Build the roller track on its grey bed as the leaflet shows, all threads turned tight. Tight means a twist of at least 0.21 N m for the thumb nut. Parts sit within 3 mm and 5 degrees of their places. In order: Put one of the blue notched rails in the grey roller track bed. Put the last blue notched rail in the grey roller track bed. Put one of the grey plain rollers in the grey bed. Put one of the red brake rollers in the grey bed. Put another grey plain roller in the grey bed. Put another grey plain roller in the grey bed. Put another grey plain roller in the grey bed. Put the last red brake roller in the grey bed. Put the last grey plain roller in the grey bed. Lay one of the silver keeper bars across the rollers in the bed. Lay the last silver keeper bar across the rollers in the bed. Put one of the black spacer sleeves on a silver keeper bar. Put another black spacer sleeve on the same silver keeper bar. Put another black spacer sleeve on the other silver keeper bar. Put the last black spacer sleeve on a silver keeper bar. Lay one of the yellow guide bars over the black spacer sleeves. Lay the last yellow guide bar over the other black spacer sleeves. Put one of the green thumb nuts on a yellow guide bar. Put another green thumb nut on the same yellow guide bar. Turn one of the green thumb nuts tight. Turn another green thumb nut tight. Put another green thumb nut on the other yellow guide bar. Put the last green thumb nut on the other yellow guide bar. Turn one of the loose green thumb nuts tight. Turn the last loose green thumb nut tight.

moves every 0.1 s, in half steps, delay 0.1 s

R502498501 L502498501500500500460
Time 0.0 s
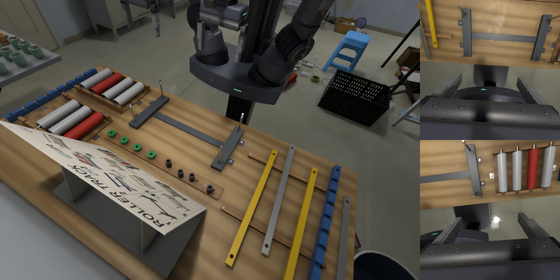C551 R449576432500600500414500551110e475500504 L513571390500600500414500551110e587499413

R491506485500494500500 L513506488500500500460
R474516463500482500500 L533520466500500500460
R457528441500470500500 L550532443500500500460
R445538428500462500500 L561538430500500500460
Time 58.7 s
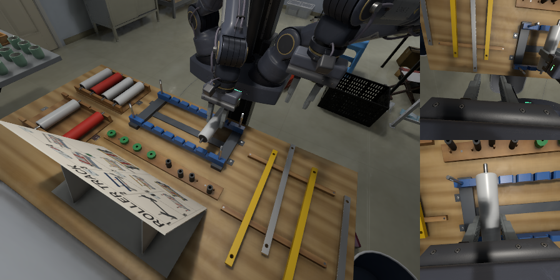C551 R516621366490598483412500548037e526516439 L564582351499600500413499548036e634532386

R510532502
R498518504
hold
hold
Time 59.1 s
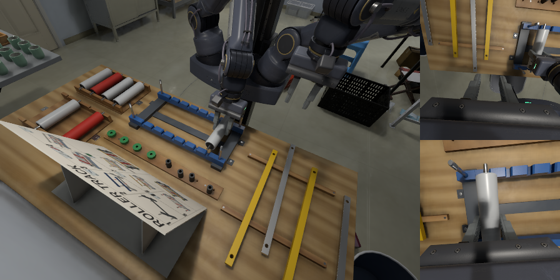C551 R520628365490598483412500548037e529520436 L564582351499600500413499548036e634532386

hold
hold
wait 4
R497518503
R497540503
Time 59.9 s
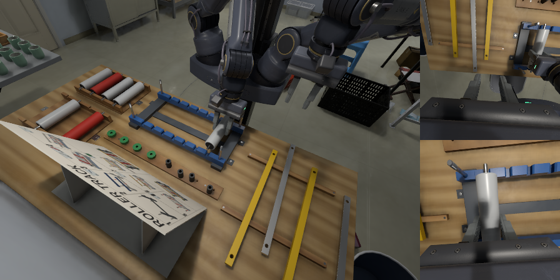C551 R520628365491598482412500548037e528520436 L564582351499600500413499548036e634532386

R498542504
R499530502
R498514504
hold
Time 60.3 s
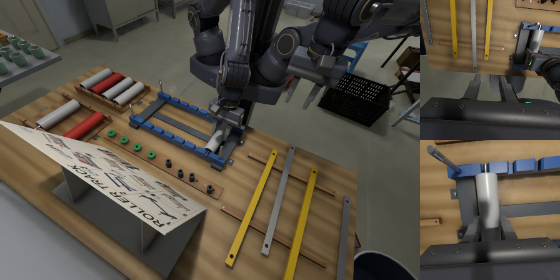C551 R519636365490598482412500548037e529524432 L564582351499600500413499548036e634532386

hold
hold
hold
R499498502500500500510
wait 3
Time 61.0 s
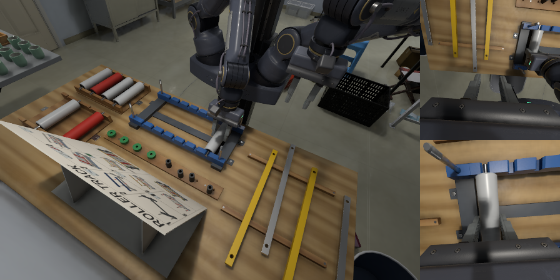C551 R519636365491598483412500548044e529524432 L564582351499600500413499548036e634532386

hold
hold
R499474508
R493450512
R464444513503500499503
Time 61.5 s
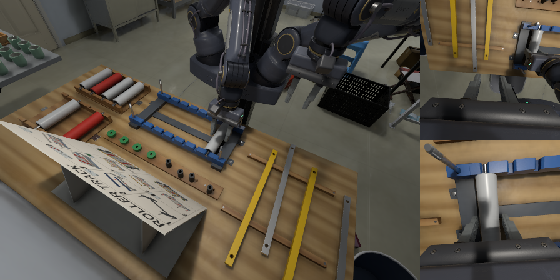C551 R519635366491598483412500548047e529523433 L564582351499600500413499548036e634532386

R433452511
R407460509503500497500e443474507
R398466512505500498500e436480502
R394474510505500498500e432486498
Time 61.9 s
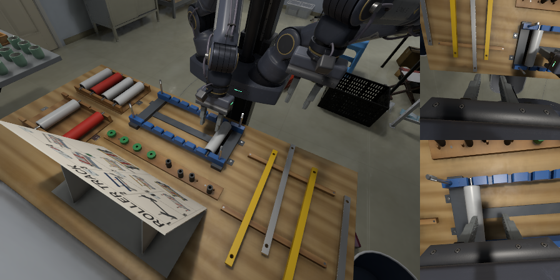C551 R507624368492598484412500548050e520516437 L564582351499600500413499548036e634532386

R395478509503500497500
R393482508503500497500
R390486509505500498500
R391490507
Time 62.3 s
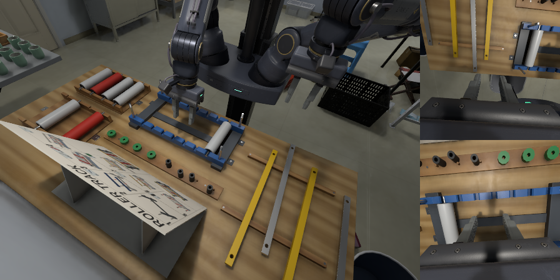C551 R484619369494599488412501548050e504513437 L564582351499600500413499548036e634532386

R392494505504500500500
R389498506505500498500
R394504504503502497500
R392506505503502499500
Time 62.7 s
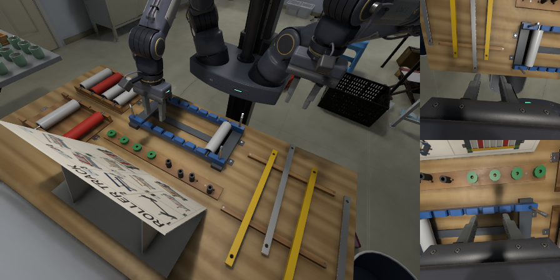C551 R460618370496600491412500548050e490516435 L564582351499600500413499548036e634532386

R390506504504500500500
R394508504505500498500e442540478
R392508505503500497500e441546480
R392508505503500497500
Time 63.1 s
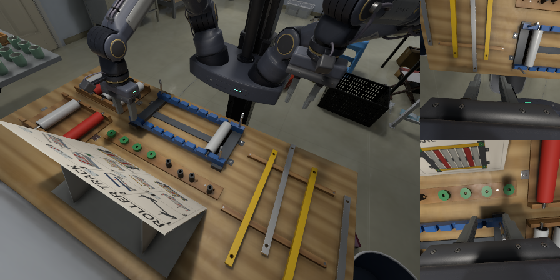C551 R437620371497600495413500548050e476523431 L564582351499600500413499548036e634532386

R391508507504500500500
R394510506503500499500
R396510507503500497500
R411512506
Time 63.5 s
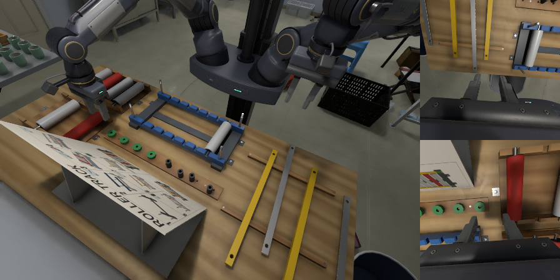C551 R413622372499600498412500548050e462535428 L564582351499600500413499548036e634532386

R431516504503500499500
R461522501
R487530501
R499518502
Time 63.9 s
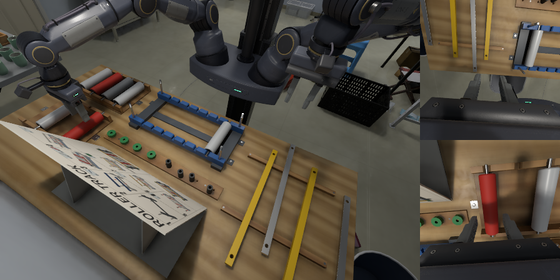C551 R398626373501600500412501548050e451549427 L564582351499600500413500548036e634532386

R501506503
hold
hold
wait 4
R502514501499500502500
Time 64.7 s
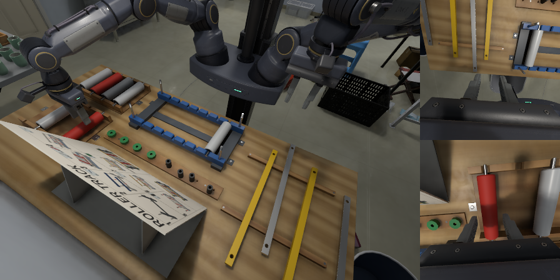C551 R398629373500600500412500548050e451550427 L564582351499600500413500548036e634532386

R501528498
R501532498497500501500
R500530500
R502526501
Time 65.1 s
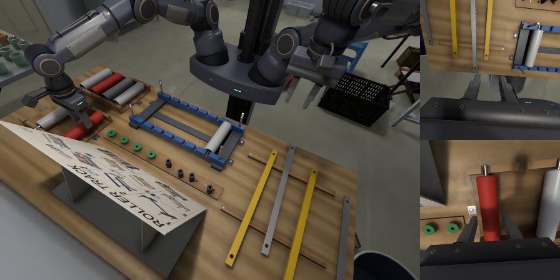C551 R398633372500600499412500548050e451552426 L564582351499600500413499548036e634532386

R501522503
R501512503
hold
hold
